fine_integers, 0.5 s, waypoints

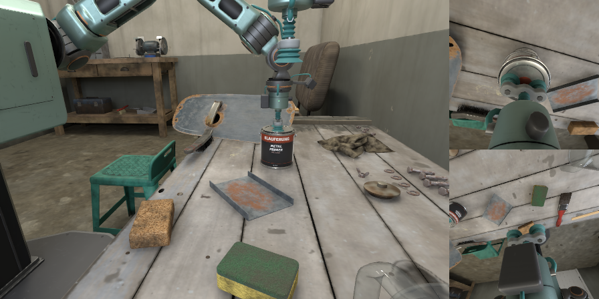R 631 -73 283, 0 0 -100, 0 -100 0, 40. L 639 293 103, 0 1 -100, 0 -100 -1, 40. Camera 605 -426 286, -15 93 -32, 99 15 -3
63060,-7277,28283,-31415,6,1,4000,63903,29252,10284,-31320,-13,-46,4000

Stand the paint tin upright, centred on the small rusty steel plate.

63057,-7278,28291,-31415,6,2,4000,63917,29256,10157,-31320,-10,-42,0
